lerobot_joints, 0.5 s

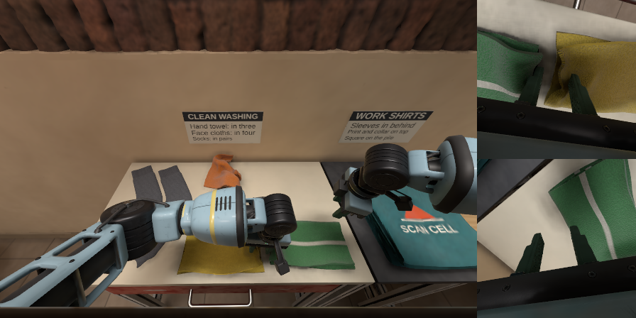R joints 114 61 -114 122 75 -69 -7, 423 -288 945, 18 0 -98, -93 33 -16, 40. L joints 73 0 -87 90 56 -99 87, 347 -64 836, 1 11 -99, 3 99 11, 38. Torso joints 483. Base. Head 0 44. Camera 139 0 1410, 72 0 -69, 0 -100 0
{"right_j1.pos": 113.5, "right_j2.pos": 61.1, "right_j3.pos": -113.7, "right_j4.pos": 121.7, "right_j5.pos": 75.1, "right_j6.pos": -68.9, "right_j7.pos": -7.2, "right_grip.pos": 37, "left_j1.pos": 72.9, "left_j2.pos": -0.4, "left_j3.pos": -87.4, "left_j4.pos": 89.8, "left_j5.pos": 56.5, "left_j6.pos": -98.9, "left_j7.pos": 86.8, "left_grip.pos": 35, "t1.pos": 483.5, "forward.pos": 0.0, "left.pos": 0.0, "turn_left.pos": 0.0, "pan.pos": 0.0, "tilt.pos": 43.9}

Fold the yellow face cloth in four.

{"right_j1.pos": 113.3, "right_j2.pos": 61.0, "right_j3.pos": -113.8, "right_j4.pos": 121.6, "right_j5.pos": 75.0, "right_j6.pos": -68.8, "right_j7.pos": -7.2, "right_grip.pos": 37, "left_j1.pos": 75.9, "left_j2.pos": -3.8, "left_j3.pos": -85.4, "left_j4.pos": 89.6, "left_j5.pos": 59.7, "left_j6.pos": -102.0, "left_j7.pos": 88.6, "left_grip.pos": 46, "t1.pos": 484.3, "forward.pos": 0.0, "left.pos": 0.1, "turn_left.pos": 0.0, "pan.pos": 0.0, "tilt.pos": 43.9}
